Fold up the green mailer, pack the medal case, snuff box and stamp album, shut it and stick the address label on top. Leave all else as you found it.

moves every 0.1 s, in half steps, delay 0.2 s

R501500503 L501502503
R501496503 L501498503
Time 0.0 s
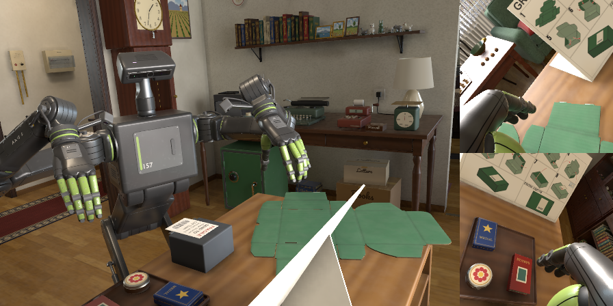C514 R423571439500600499553499415096t515488623i521606624m504606625r487607622l472604602e347565474 L530570472500600500446500584096t515512623i521394624m504394625r487393622l472396602e541560555

R501488503e502486496 L501488503e499482497
R500474504e500470500 L500474504e500470500
R500462504e500458500 L500462504e500458500
R501454503e503454497 L501454503e499452497
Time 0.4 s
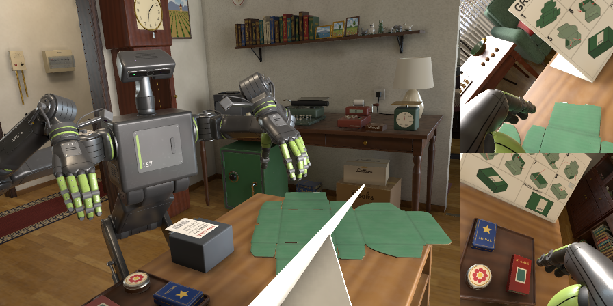C514 R423569439500600500553500415096t515488623i521606624m504606625r487607622l472604602e348564474 L530568472500600500446500584096t515512623i521394624m504394625r487393622l472396602e541559555

R501444503e508450497 L501444503e496444494
R501446503e506450496 L499448502e497448497
R501452503e503452497 L498452504e499450497
R500458504e503454499 L500458504e499452497
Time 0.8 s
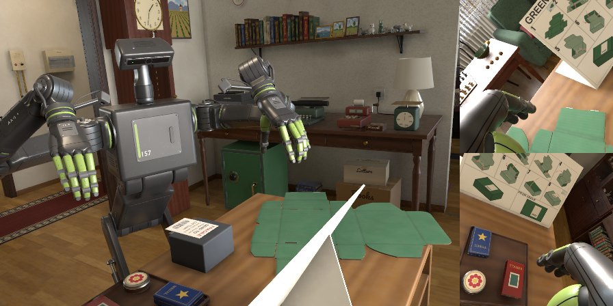C514 R423558439500600499553499415096t515488623i521606624m504606625r487607622l472604602e348554474 L530556472500600500446500584096t515512623i521394624m504394625r487393622l472396602e541549555

R500456504e503454499 L501456503e499452497
R499456502e503454499 L501456503e499452497
R499456502e503454499 L501456503e499452497
R501456503e503454499 L500456504e499452497
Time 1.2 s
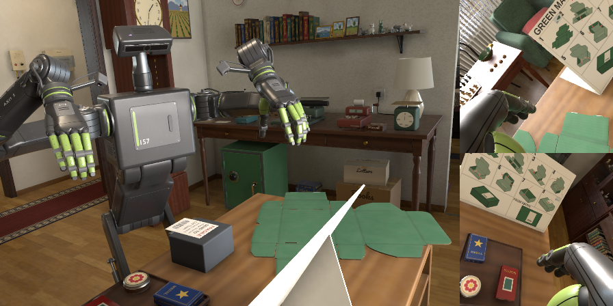C514 R423548439500600500553500415096t515488623i521606624m504606625r487607622l472604602e348544474 L530546472500600500446500584096t515512623i521394624m504394625r487393622l472396602e541539555

R500458504e503454499 L500458504e500454500
R500460504e501454498 L500460504e500454500
R501464503e500456500 L501466503e500458500
R501476503e500466500 L501476503e500468500
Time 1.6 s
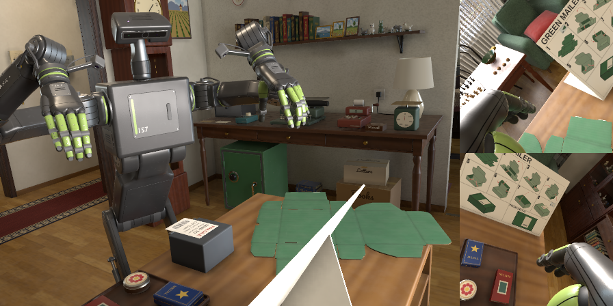C514 R423538439500600500553500415096t515488623i521606624m504606625r487607622l472604602e348534474 L530537472500600500446500584096t515512623i521394624m504394625r487393622l472396602e541529555

R500490504e500482500 L501490503
hold
L500500504
hold
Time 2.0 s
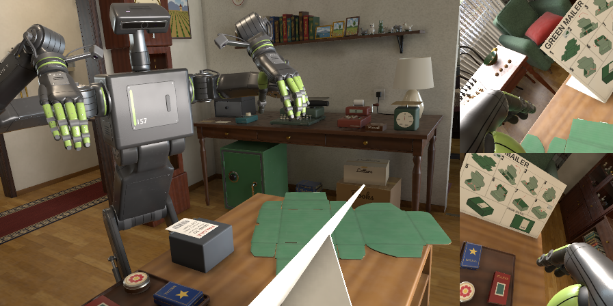C514 R423534439500600500553500415096t515488623i521606624m504606625r487607622l472604602e347527474 L530532472500600500446500584096t515512623i521394624m504394625r487393622l472396602e541522555

hold
hold
B500499504
B500497513
B501494523
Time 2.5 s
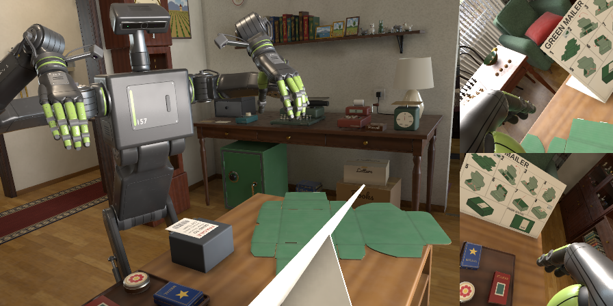C514 R423534439500600500553500415096t515488623i521606624m504606625r487607622l472604602e347527474 L530532472500600500446500584096t515512623i521394624m504394625r487393622l472396602e541522555

B501491533
B501489543
B501487552
B502485560
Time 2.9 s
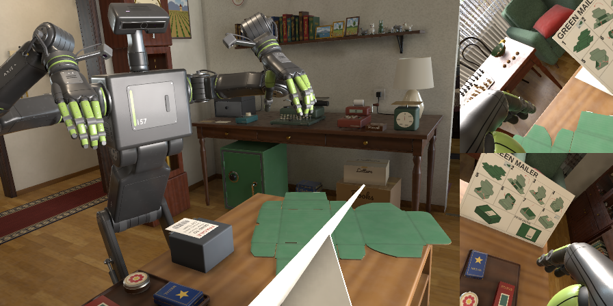C514 R433533437500600499560500420096t515488623i521606624m504606625r487607622l472604602e352527468 L537532479500600500440500580096t515512623i521394624m504394625r487393622l472396602e541522561

B502483566
B502482571
R499500502 B502481575
B503481578
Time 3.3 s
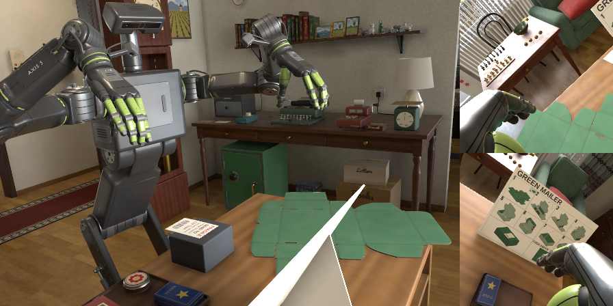C514 R454534437500600500574500432096t515488623i521606624m504606625r487607622l472604602e369527452 L549532497500600500426500567096t515512623i521394624m504394625r487393622l472396602e538522578

B503480579
B503480579
B502481577
B502482574
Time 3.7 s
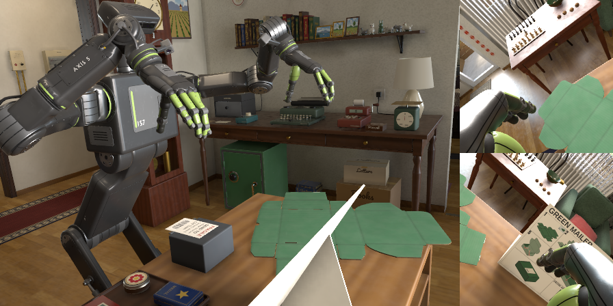C514 R481533441500600500588500452096t515488623i521606624m504606625r487607622l472604602e394527437 L559532522500600500412500548096t515512623i521394624m504394625r487393622l472396602e529522598

B502482570
B502484564
B502486557
B502488548
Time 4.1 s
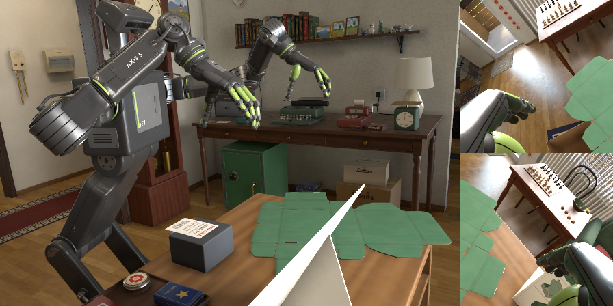C514 R505533452500600500596500472096t515488623i521606624m504606625r487607622l472604602e421527428 L562532548500600500404500527096t515512623i521394624m504394625r487393622l472396602e517522616

B501490539
B500492529
B500495519
B500498509
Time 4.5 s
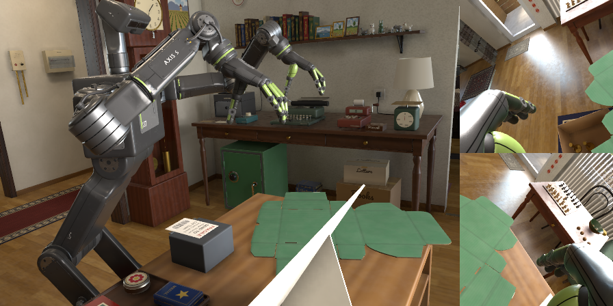C514 R518534461500600500599500486096t515488623i521606624m504606625r487607622l472604602e441527425 L562532563500600500401500514096t515512623i521394624m504394625r487393622l472396602e507522625

hold
hold
hold
hold
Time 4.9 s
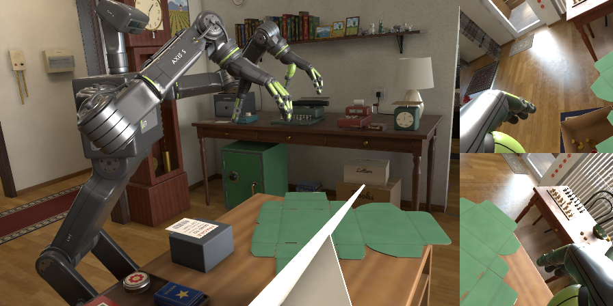C514 R520533462500600500599500488096t515488623i521606624m504606625r487607622l472604602e445527425 L562532566500600500401500511096t515512623i521394624m504394625r487393622l472396602e504522628

hold
Ri499500500m500496500
Ri497500500m500476497r500484501l500495502
Ri496500500m501450480r500456492l502471507
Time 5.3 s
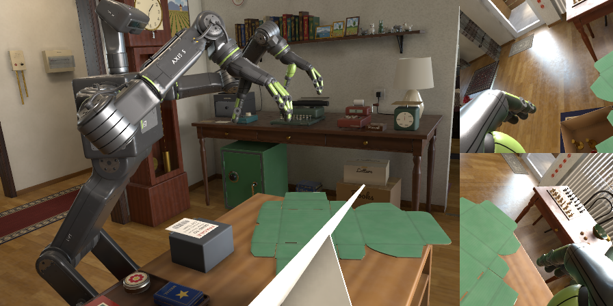C514 R520533462500600500599500488096t515488623i521606624m504606625r487607622l472604602e445527425 L562532566500600500401500511096t515512623i521394624m504394625r487393622l472396602e504522627

Ri495500500m502446456r502439465l506443491
Rm502467457r503454448l507443463
Rm501489475l504469455
Rl500493469
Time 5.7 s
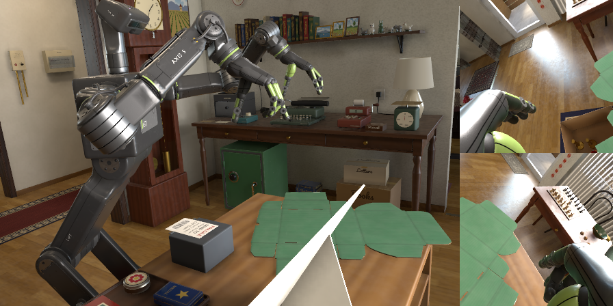C514 R520533462500600500599500488074t515488623i516605624m505548593r489548599l476556602e445527425 L562532566500600500401500511096t515512623i521394624m504394625r487393622l472396602e504522627

Rm500499495l500500490
Rr500501496l501500495
Rr500501496l501501497
Rr500500498l500500498 Li499500500m500510500r500504501
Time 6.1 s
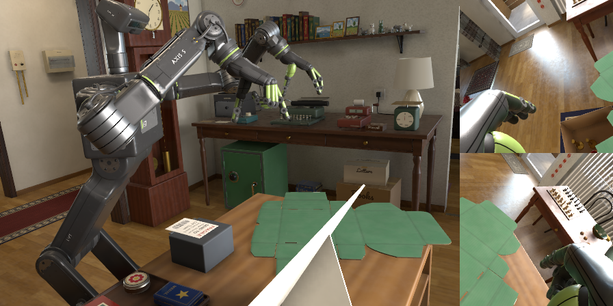C514 R520533462500600500599500488072t515488623i515605624m506544576r490539570l478538562e445527425 L562532566500600500401500511096t515512623i521394624m504394625r487393622l472396602e504522627

Rr500500499l500500499 Li497500500m500534493r500524499l501512505
Li495500500m501554471r501557481l504543504
Li495500500m502548457r502558455l507562480
Lm502525463r503536450l505548456
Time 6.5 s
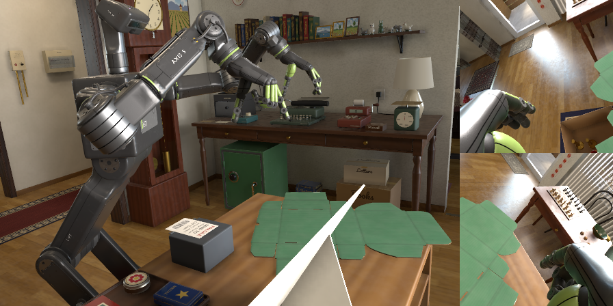C514 R520533462500600500599500488072t515488623i515605624m506543574r490540566l479539559e445527425 L562532566500600500401500511090t515512623i519394624m504419621r487411622l473404606e504522627

Rl500500501 Lr501510469l502520458
Lm500502493l500501477
Lm500500495r500500498l500499493
Lm500500496r500499496l500499497
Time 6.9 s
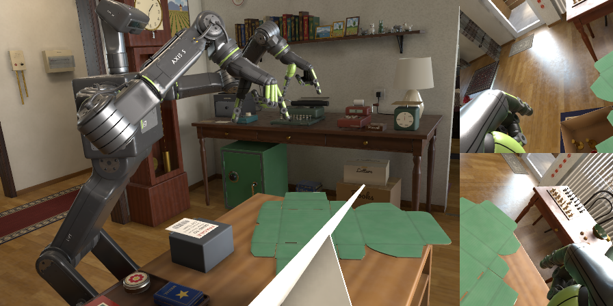C514 R520533462500600500599500488072t515488623i515605624m506543574r490540566l479539560e445527425 L562532566500600500401500511072t515512623i515395624m506456579r490460571l478462565e504522627

Rt500504501i500492501 L497502501500502500500t500496502i500508502l501500498
R504508495499490497500t500512501i500483498 L497508492501512498500t500488501i500517498l501500499
R512516488495478496500t500512501i500484496 L495518481500524496500i500516497
R517520481494472493500t500511499i500485486 L494524474500532496500t500488500i500513489
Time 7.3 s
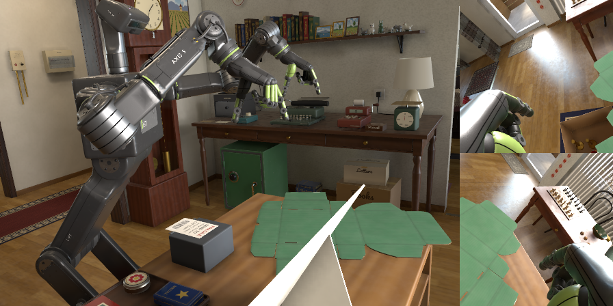C514 R520533462501600500599499489066t515490624i515600625m506543574r490540566l479539560e445527425 L562532566500600501401500513067t515510624i515400625m506456575r490460567l478461560e504522627

R517524481494472493500t500510493i501488485 L494526472500534496500i501512485
R517526481494470493500t500512486i501491489 L496526472500536496500t500497497i501510488
R517526481494470493500t501511484i501497496 L494528474500538496500t500493493i500503494
R517528481494470493500t500508491i500500499 L494530474500536494500t500489484i500502498
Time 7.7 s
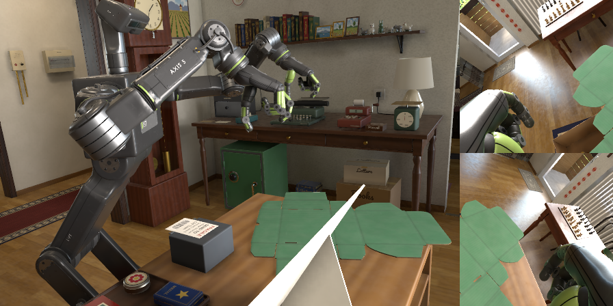C514 R524538458505600496599496510039t516507621i516578609m506543574r490540566l479539560e441529424 L561537560503600501407503536042t515496624i516422611m506456575r490460566l479461560e504526628

R517528481494470493500t499505500i501494499m500500499r500500499l500500499 L494532474500536494500t500490484
R517530481494470493500t500501498i500499500m501500500r499500500 L494532474500536496500t500493494i500503499
R516532483494470493500t500502498i500497499m500500499r500500499 L496534474500536496500t500495504i501508498m500500498r500500498l500500498
R516534483494470493500t501509496i501493498m500500497r500500497l501501498 L496536474500536496500t501498498i500499500m500500499r500500499l501500500
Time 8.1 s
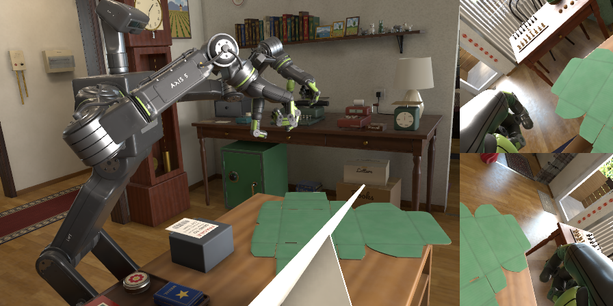C514 R529544453511599493594492533026t516517610i517573607m506544574r490540566l478539559e438532423 L561544553507600500421506560029t516484608i516425607m506456575r490460566l479461560e504532627

R517536481494470493500t500499500i500501500m500500501r500500501l501500500 L496538474500536496500t500497496i500503499m500500499r500500499l500500499
R517540481494470493500t500498499i499504501r500500501 L494540474500536494500t500503495i499496501m500500501r500500501l500500501
R516544483494470493500m500500502 L496544474500536494500t500502499i500498501
R516548483494470493500l500500501 L496548474502536496500t500501499i499497501
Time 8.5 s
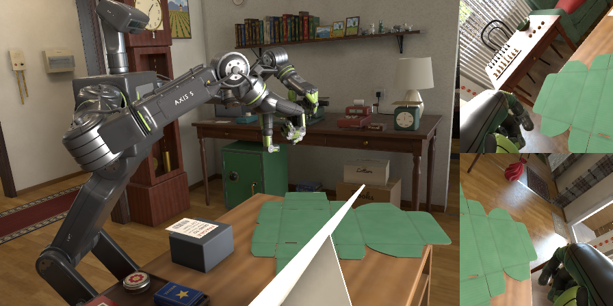C514 R533552448517598492584490554022t516520607i517571606m506543573r490540565l479539559e438535423 L560551547511599498440508580023t516480608i517428606m506456573r490460565l479461559e504537626

R517550481494470493500 L496552472502536496500
R517558481494470493500 L494560472500536496500i500499500
R517568481494470493500 L494570474500536496500
R517578479493470495500e522522514 L496580474500534494500e497528475
